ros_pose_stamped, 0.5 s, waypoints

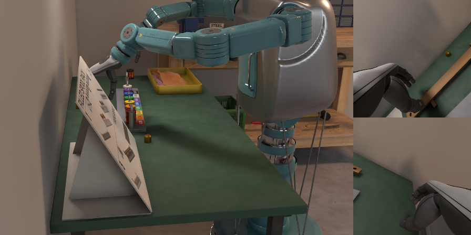R 536 -413 110, 6 -3 -100, 88 -47 7, 50, tips 15 14 125, 21 79 126, 4 79 126. L 671 109 106, 3 0 -100, -99 10 -3, 48, tips 15 -16 125, 22 -78 125, 4 -78 126. Base. Camera 691 1512 535, -18 -92 -34, -98 18 3
right_pose: {position: {x: 0.5363, y: -0.4126, z: 0.1100}, orientation: {x: 0.857, y: 0.514, z: 0.019, w: 0.029}}
right_gripper: {position: 0.0498}
right_thumb: {thumb_x: 0.0145, thumb_y: 0.0143, thumb_z: 0.1248}
right_index: {index_x: 0.0211, index_y: 0.0791, index_z: 0.1255}
right_middle: {middle_x: 0.0037, middle_y: 0.0791, middle_z: 0.1259}
left_pose: {position: {x: 0.6713, y: 0.1091, z: 0.1056}, orientation: {x: -0.672, y: 0.740, z: -0.012, w: 0.012}}
left_gripper: {position: 0.0476}
left_thumb: {thumb_x: 0.0153, thumb_y: -0.0158, thumb_z: 0.1247}
left_index: {index_x: 0.0215, index_y: -0.0785, index_z: 0.1253}
left_middle: {middle_x: 0.0039, middle_y: -0.0784, middle_z: 0.1256}
base: {forward: 0.0000, left: 0.0000, turn_left: 0.000}

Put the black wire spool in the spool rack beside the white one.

right_pose: {position: {x: 0.5270, y: -0.4852, z: 0.0590}, orientation: {x: 0.874, y: 0.484, z: 0.018, w: 0.030}}
right_gripper: {position: 0.0490}
right_thumb: {thumb_x: 0.0147, thumb_y: 0.0143, thumb_z: 0.1247}
right_index: {index_x: 0.0211, index_y: 0.0792, index_z: 0.1255}
right_middle: {middle_x: 0.0037, middle_y: 0.0792, middle_z: 0.1259}
left_pose: {position: {x: 0.6716, y: 0.1085, z: 0.1056}, orientation: {x: -0.672, y: 0.740, z: -0.012, w: 0.012}}
left_gripper: {position: 0.0479}
left_thumb: {thumb_x: 0.0145, thumb_y: -0.0156, thumb_z: 0.1247}
left_index: {index_x: 0.0215, index_y: -0.0782, index_z: 0.1252}
left_middle: {middle_x: 0.0039, middle_y: -0.0785, middle_z: 0.1256}
base: {forward: -0.0005, left: -0.0004, turn_left: 0.000}
